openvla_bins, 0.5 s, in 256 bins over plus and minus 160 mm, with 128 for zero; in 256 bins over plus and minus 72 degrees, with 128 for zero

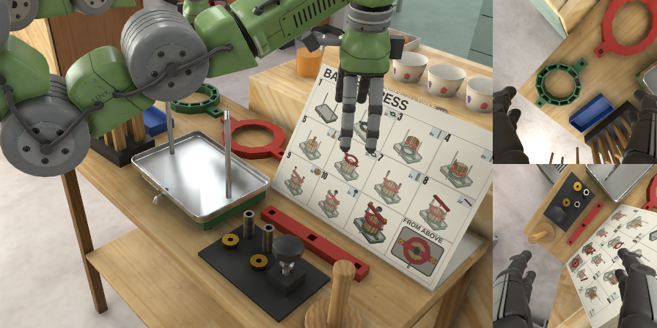R 170 -73 797, 0 81 58, 9 -58 81, 126, tips 18 -74 147, 18 74 147, -18 74 147, -18 -74 147. L -128 -298 1366, -1 81 58, -5 58 -81, 126, tips 18 91 135, 18 -91 136, -18 -91 136, -18 91 136. Base. Camera 728, 1 -81 -58

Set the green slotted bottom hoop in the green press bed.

128 128 128 128 128 128 255 128 128 128 128 128 128 128 128 128 128 128 128 128 128 128 128 128 128 255 128 128 128 128 128 128 128 128 128 128 128 128 135 172 128
